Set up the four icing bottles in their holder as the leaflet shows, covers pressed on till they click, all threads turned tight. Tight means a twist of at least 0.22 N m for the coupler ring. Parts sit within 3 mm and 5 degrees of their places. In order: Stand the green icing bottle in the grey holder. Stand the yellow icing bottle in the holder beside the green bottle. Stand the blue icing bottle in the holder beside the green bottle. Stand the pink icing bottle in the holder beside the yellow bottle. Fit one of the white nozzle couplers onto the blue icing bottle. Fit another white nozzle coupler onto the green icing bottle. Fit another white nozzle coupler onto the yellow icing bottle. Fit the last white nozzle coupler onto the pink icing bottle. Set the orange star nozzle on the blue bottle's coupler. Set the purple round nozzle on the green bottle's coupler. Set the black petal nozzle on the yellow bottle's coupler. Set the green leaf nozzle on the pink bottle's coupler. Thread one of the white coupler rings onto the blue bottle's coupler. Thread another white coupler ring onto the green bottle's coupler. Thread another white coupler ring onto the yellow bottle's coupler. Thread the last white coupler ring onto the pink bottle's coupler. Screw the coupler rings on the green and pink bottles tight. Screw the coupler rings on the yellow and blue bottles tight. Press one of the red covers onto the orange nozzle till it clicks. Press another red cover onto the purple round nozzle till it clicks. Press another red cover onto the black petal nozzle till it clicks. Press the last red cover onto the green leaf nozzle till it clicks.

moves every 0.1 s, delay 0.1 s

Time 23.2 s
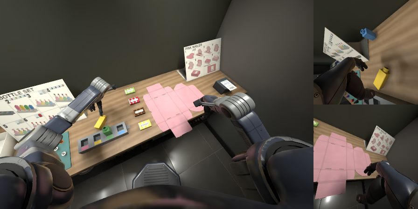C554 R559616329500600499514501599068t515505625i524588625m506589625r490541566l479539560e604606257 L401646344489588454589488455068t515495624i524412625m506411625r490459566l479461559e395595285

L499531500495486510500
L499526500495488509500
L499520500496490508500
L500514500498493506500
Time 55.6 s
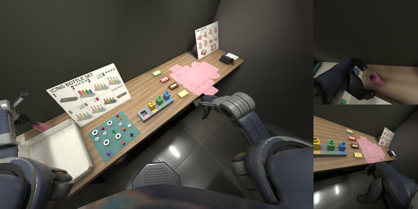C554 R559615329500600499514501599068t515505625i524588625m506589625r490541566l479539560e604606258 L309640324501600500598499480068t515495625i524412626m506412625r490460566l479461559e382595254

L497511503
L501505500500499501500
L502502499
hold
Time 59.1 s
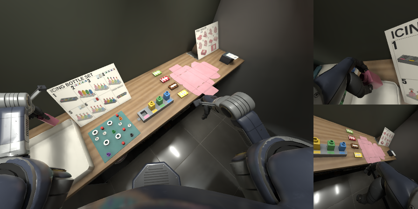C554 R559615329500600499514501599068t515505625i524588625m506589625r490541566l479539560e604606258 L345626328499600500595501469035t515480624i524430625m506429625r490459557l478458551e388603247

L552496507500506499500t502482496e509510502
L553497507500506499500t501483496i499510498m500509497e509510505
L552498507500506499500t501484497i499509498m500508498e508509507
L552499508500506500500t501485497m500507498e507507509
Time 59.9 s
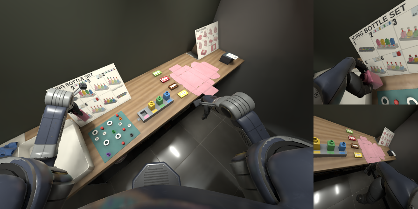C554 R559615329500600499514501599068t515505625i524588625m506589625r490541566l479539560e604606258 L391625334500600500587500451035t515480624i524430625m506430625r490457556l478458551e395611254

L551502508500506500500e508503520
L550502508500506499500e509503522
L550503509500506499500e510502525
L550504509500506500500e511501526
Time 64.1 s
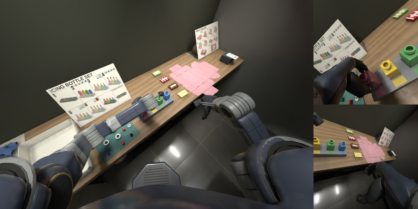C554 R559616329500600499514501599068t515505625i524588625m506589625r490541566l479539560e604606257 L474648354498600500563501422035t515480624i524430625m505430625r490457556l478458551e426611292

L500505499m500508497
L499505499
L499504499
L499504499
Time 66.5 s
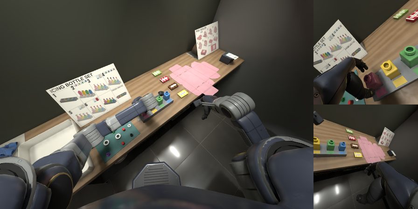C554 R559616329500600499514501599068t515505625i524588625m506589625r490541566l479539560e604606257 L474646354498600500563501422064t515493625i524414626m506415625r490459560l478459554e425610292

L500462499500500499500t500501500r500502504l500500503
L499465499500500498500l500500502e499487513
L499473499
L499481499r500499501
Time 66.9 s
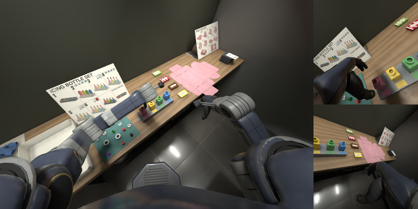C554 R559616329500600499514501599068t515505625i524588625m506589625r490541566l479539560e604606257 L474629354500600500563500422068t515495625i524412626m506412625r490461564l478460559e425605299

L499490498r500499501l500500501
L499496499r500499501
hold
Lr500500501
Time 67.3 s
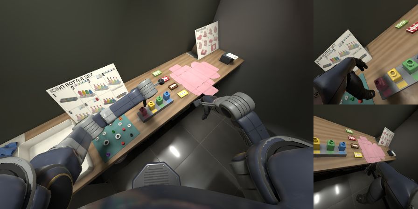C554 R559616329500600499514501599068t515505625i524588625m506589625r490541566l479539560e604606257 L474626354500600500563500422068t515495625i524412626m506412625r490460566l478460560e426604300

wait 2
B501498502
B502492507
L500500499 B504483515
B507475523
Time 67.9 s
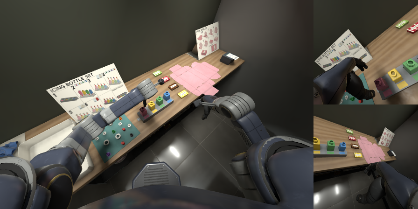C554 R560615329500600499514501599068t515505625i524588625m506589625r490541566l479539560e606606259 L474626354500600500563500422068t515495625i524412626m506412625r490460566l478460560e428604300

L504500500500500500500 B509467529
B511460536
B513453542
B515448547
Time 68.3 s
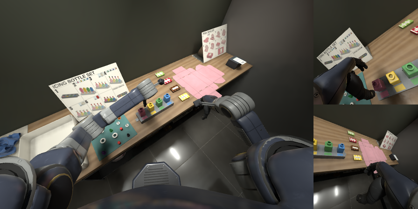C554 R559616329500600499514501599068t515505625i524588625m506589625r490541566l479539560e606606260 L474627354500600500563500422068t515495625i524412626m506412625r490460566l478460560e428604300

B516444550
B517442553
B518440555
B519439555
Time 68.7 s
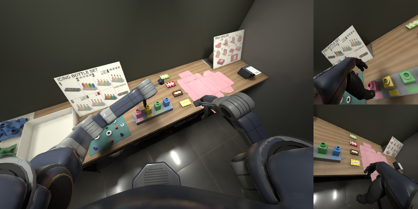C554 R559616329500600499514501599068t515505625i524588625m506589625r490541566l479539560e606606261 L474627354500600500563500422068t515495625i524412626m506412625r490460566l478460560e427604299

B518439555
B517442553
B516445550
B515449546
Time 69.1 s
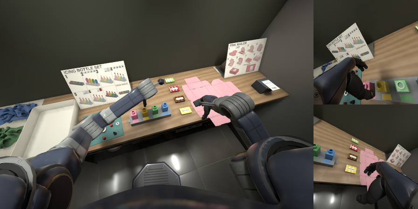C554 R559616329500600499514501599068t515505625i524588625m506589625r490541566l479539560e603606257 L474627354500600500563500422068t515495625i524412626m506412625r490460566l478460560e425604299

B513454542
B511460536
B509467529
B507476522
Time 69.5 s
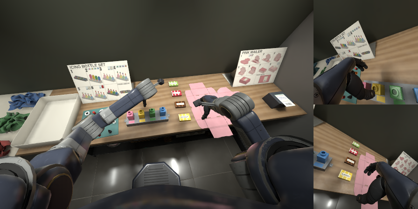C554 R559616329500600499514501599068t515505625i524588625m506589625r490541566l479539560e604606259 L473627354500600500563500422068t515495625i524412626m506412625r490460566l478460560e425604299

B504484515
B502492507
hold
hold
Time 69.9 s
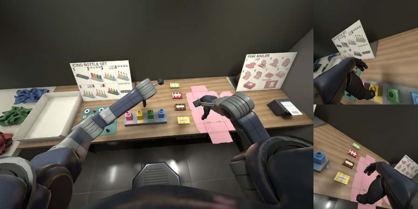C555 R559616329500600499514501599068t515505625i524588625m506589625r490541566l479539560e603606257 L473627354500600500563500422068t515495625i524412626m506412625r490460566l478460560e424604299

hold
hold
hold
hold
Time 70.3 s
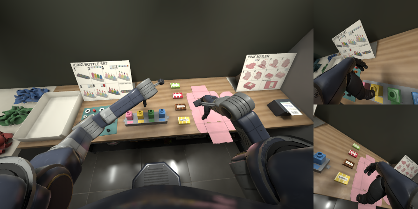C554 R559616329500600499514501599068t515505625i524588625m506589625r490541566l479539560e604606257 L474627354500600500563500422068t515495625i524412626m506412625r490460566l478460560e426604300

hold
hold
hold
Lt500501500i499498500m500502500
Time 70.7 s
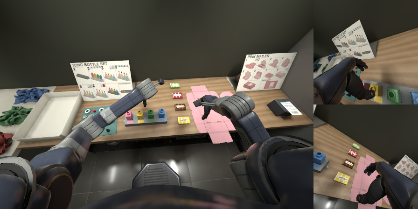C554 R559616329500600499514501599068t515505625i524588625m506589625r490541566l479539560e604606257 L474627354500600500563500422068t515495625i524412626m506412625r490460566l478460560e426604299

Lt500505500i497493500m499516494
Lt500511500i494487500m499535478
Lt500514499i494486499m500538461
Lt500512498i494491497m501526461
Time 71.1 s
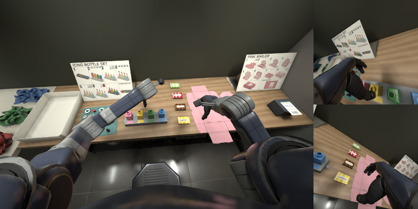C554 R559616329500600499514501599068t515505625i524588625m506589625r490541566l479539560e604606257 L474627354500600500563500422069t515503625i520400626m505439611r490460566l478460560e426604299

hold
Li498498499
Lm500501494
hold
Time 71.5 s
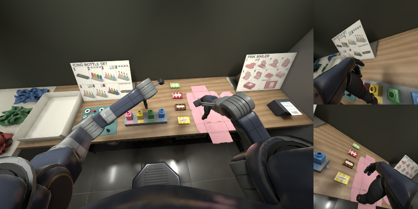C554 R559616329500600499514501599068t515505625i524588625m506589625r490541566l479539560e604606257 L474627354500600500563500422072t515512623i515394623m506457578r490460566l478460560e426604299

Lt500497501i500502501m500500497
R505500501 L493500497500502500500t500486502i500516502
R513500503500501500500 L483500495500504500500t500484501i500518502
R523501506 L471502492500507500500
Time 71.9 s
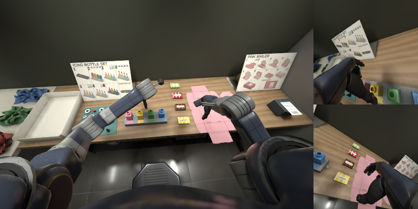C554 R561616329500600499514501599068t515505625i524588625m506589625r490541566l479539560e604606255 L472627353500600500561500421058t515504625i515405626m506457575r490460566l478460560e422605297

R531502509501501500500 L459505489500509500500t500491500i500511500
R535504510501502500500 L453508488500510500500t500487500i500511500e462511460
R536505510 L453510488500511500500t500486500i500511500e464509455
R536505510501501499500 L454514488500510500500t500489500i500512500e471510451
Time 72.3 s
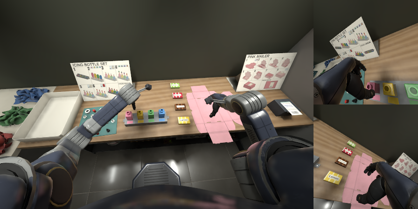C554 R573617333499600499516501599068t515505625i524588625m506589625r490541566l479539560e604606249 L457629350500600500551500414039t515491625i515418626m506457575r490460566l478460560e411609286

R534506510501502499500 L456517488500510500500t500491500i500511500e477510448
R528505508 L457520489500510500500t500491500i500506500e482507447
R521503505500501500500 L458523490500510500500t500498499i500505499e487504449
R512501503 L461528490500510500500t501487497i502516496m500500498r500499498l501500498e491502453
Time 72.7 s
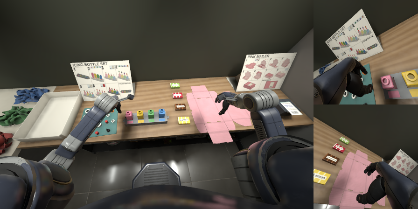C554 R589620338500600500518500598068t515505625i524588625m506589625r490541566l479539560e605604246 L435638345500600500535500406018t515476625i515431626m506457574r490460566l478460560e399613257

R504500501501501500500 L465532490500510500500t500498499i500504499m500499500r500499500l501500500e493499458
L471536492500510500500t501490498i501509498m500500498r500500498l501500499e494497466
L479538494500510500500t500503502i499492502m500500501r500500501l500501501e495496476
L487533496500509500500
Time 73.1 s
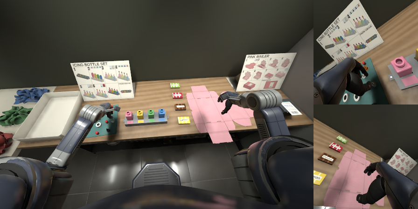C554 R591620339500600500519500598068t515505625i524588625m506589625r490541566l479539560e605604246 L422651342500600500521500402008t515471623i516440624m506456573r490459565l479460559e397612245

L494525498501507499500l500500501
L498516499501505499500
L500508499500502500500t500501500
L500503499
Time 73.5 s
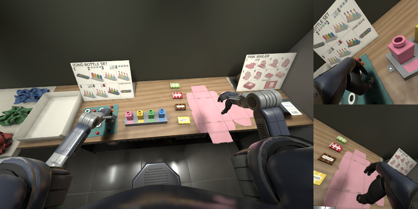C554 R591620339500600500519500598068t515505625i524588625m506589625r490541566l479539560e605604246 L418663341500600500510500400013t515473625i516433625m506457574r490459566l479461560e396611240

hold
hold
hold
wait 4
L500506499
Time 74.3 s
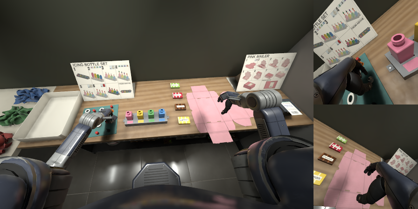C554 R591620339500600500519500598068t515505625i524588625m506589625r490541566l479539560e605604246 L419664341500600500510500400014t515474625i516433625m506457574r490459566l479461560e396611240

L500511499
L500508498
hold
L499499499
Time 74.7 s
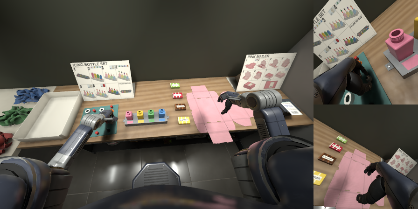C554 R591620339500600500519500598068t515505625i524588625m506589625r490541566l479539560e605604246 L419667341500600500510500400014t515474625i516433625m506457574r490459566l479461560e397612240

hold
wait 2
L499500500t500494500i500505500
hold
L499500499t500494500i500505500
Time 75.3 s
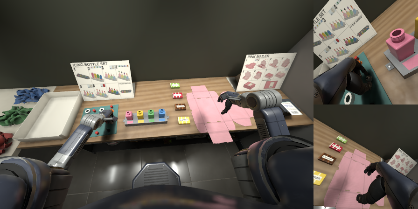C554 R591620339500600500519500598068t515505625i524588625m506589625r490541566l479539560e605604246 L418667341500600500510500400010t515471625i516436626m506457574r490459566l479461560e397612240

Lt500494500i500505500
Lt500495500i500505500
Lt500495500i501506500
Lt500498499i500502499
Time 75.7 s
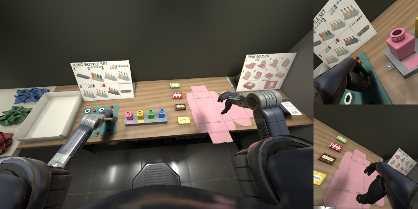C554 R591620339500600500519500598068t515505625i524588625m506589625r490541566l479539560e605604246 L418667341500600500510500400001t515465625i516441626m506457574r490459566l479461560e397612240

Lt500494498i501506498m500500499r500500499l500500499
Lt501489496i502510496m500500497r500500497l500500497
Lt501487496i502511496
Lt501488496m500500497r500500497l501500497
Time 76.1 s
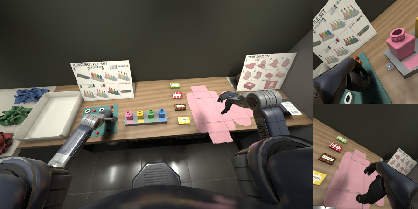C554 R591620339500600500519500598068t515505625i524588625m506589625r490541566l479539560e605604246 L418667341500600500510500400000t515464624i516442625m506456572r490459563l479461557e397612240

Li501511496m500500497r500500497l501499498
L500498499m500500497l501499498
L501489499500501500500m500500497r500500497l500500498
L502478500
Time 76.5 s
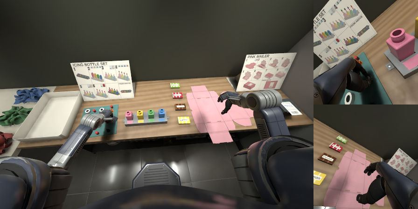C554 R591620339500600500519500598068t515505625i524588625m506589625r490541566l479539560e605604246 L418665341500600500509500400000t515464624i516442625m506456569r490459560l479460555e396612240

L508466500500502500500t502488496m500500497r500500497l500500498
L515458501500504500500e488490512
L524458501500504500500m500500497r499499498l500499498e489491519
L532463502500504500500e495495525
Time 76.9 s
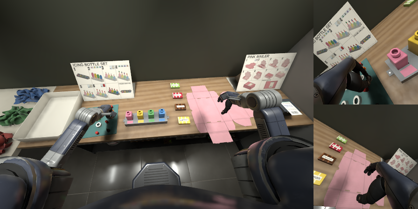C554 R591620339500600500519500598068t515505625i524588625m506589625r490541566l479539560e605604246 L423651342500600500505500400000t515464624i516442625m506456566r491460558l479460553e393609243

L538469503500504500500m500499497e500498530
L542475503500504500500r500499499l500499499e503499534
L545481503500504500500e507500537
L546484504500504500500e511500539
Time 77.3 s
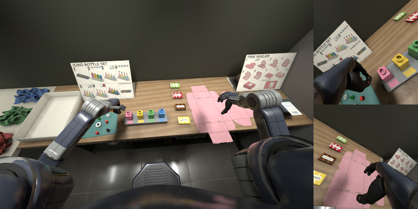C554 R591620339500600500519500598068t515505625i524588625m506589625r490541566l479539560e605604246 L443637344500600500499500400000t515464624i516442625m506455563r490458556l478458551e393608260

L548488504500504500500r500499499e514500540
L548491504500503500500e517499539
L548494504500503500500e521498538
L549496504501504500500e523497537
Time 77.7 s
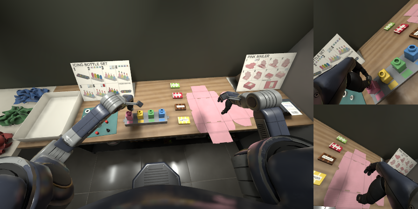C554 R591620339500600500519500598068t515505625i524588625m506589625r490541566l479539560e605604245 L462633345500600500494500400000t515464624i516442625m506455563r490457556l478458551e399608273

L549499503501504499500e525497535
L548500503500504499500e528496533
L548502503500504500500e531495530
L548504504501504500500e532494527
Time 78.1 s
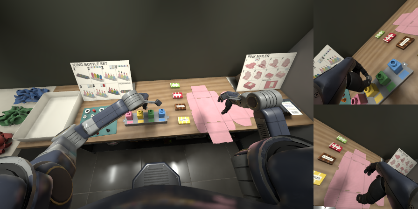C554 R591620339500600500519500598068t515505625i524588625m506589625r490541566l479539560e605604245 L487633348500600500487499401000t515464624i516442625m506455563r490457556l478458551e414605292

L546507503501504499500e531495522
L541508502500504499500e529496517
L530509502500503499500e522497511
L519509501501502499500
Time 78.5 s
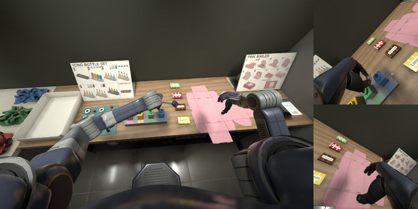C554 R591621339500600500519500598068t515505625i524588625m506589625r490541566l479539560e605604245 L505637349500600499482499402000t515464624i516442625m506455563r490457556l478458551e426603300

L508507500
L501505498500501500500
hold
L498500499
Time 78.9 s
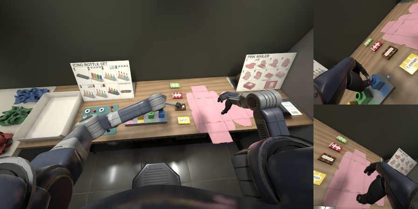C554 R591621339500600500519500598068t515505625i524588625m506589625r490541566l479539560e605604245 L507639349500600500480500402000t515464624i516442625m506455563r490457556l478458551e427604300

hold
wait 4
L498500499
hold
hold
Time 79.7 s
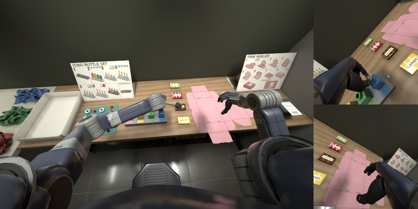C554 R591621339500600500519500598068t515505625i524588625m506589625r490541566l479539560e605604245 L507639349500600500480500402000t515464624i516442625m506455563r490457556l478458551e427604300

hold
L499499498
L499500498
L499502498
L499504498
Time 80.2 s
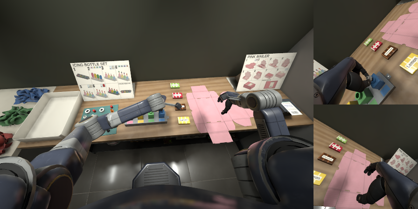C554 R591621339500600500519500598068t515505625i524588625m506589625r490541566l479539560e605604245 L507640349500600500480500402000t515464624i516442625m506455563r490457556l478458551e427604300

L499505499
L499505499
L499505499
L499504499
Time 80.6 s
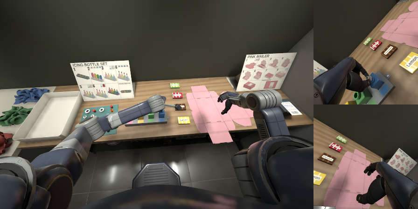C554 R591621339500600500519500598068t515505625i524588625m506589625r490541566l479539560e605604245 L507642349500600500480500402000t515464624i516442625m506455563r490457556l478458551e427605299

hold
hold
L499499499t502491497i502509497
Lt501497499i501503499
L499498499t500501500i500499500
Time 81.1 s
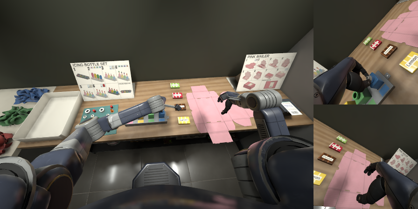C554 R591621339500600500519500598068t515505625i524588625m506589625r490541566l479539560e605604245 L507643349500600500480500402001t516464624i516442625m506455563r490457556l478458551e427605299

Lt499502500i499498500
L499496499t500503500i499497500
L498494499t500504500i499496500
L494488499t500507500i499493500m500500502r500502503l500501501
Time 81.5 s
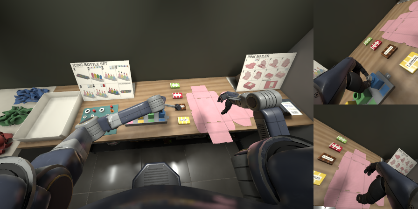C554 R591621339500600500519500598068t515505625i524588625m506589625r490541566l479539560e605604245 L506641349500600500480500402006t515468624i515438625m506455563r490457556l478458551e427605299

L487483499500499500500m500501507r500502506l501502505
L471484500t500504500m500501505r500501505l500501504e479498494
L455488500500499500500i500499500m500501507r500500503l500501503e467501485
L447494500500499500500m500500505r500500502l501502503e463503477
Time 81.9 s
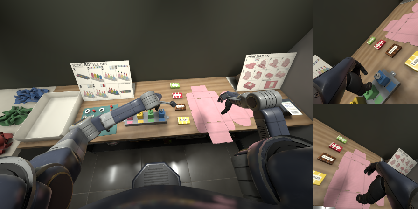C554 R591620339500600500519500598068t515505625i524588625m506589625r490541566l479539560e605604245 L494635350500600500482500402014t515473624i515432626m506457569r490459561l478460555e418604296

L447498500500498500500m500500505r500500502e465504472
L448501501r500500502l501501502e469504469
L448503501500499500500r500500502l500500501e471503468
L448505501500499500500r500500502e473502467
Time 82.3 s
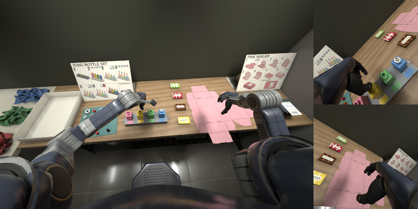C554 R591620339500600500519500598068t515505625i524588625m506589625r490541566l479539560e605604245 L471635351500600500484500401014t515473624i515432626m507457574r490459564l479462558e404606282

L448506501500498500500r500500502l500499501e477501467
L448507501e480499468
L449509501500499500500l500499501e483498469
L449510501500499500500e486497471
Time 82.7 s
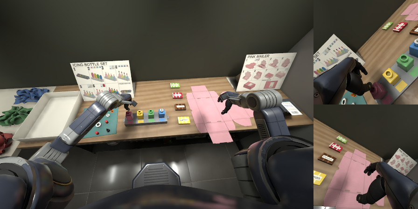C554 R591620339500600500519500598068t515505625i524588625m506589625r490541566l479539560e605604245 L451638351500600500486500401014t515473624i515432626m507457574r490459566l479461559e396606271

L449512500500498500500e488497474
L449514501e490497476
L451516501500499500500e492496479
L452519501500499500500e494496483
